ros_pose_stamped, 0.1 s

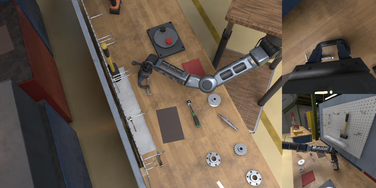R 589 -688 62, 14 -34 -93, -93 -37 -1, 50. Camera 1337 -249 1795, -34 -20 -92, -41 91 -5
pose: {position: {x: 0.5894, y: -0.6876, z: 0.0624}, orientation: {x: 0.814, y: -0.551, z: 0.156, w: 0.102}}
gripper: {position: 0.0495}

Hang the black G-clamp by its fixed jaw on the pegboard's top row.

pose: {position: {x: 0.5949, y: -0.6779, z: 0.0633}, orientation: {x: 0.814, y: -0.551, z: 0.156, w: 0.102}}
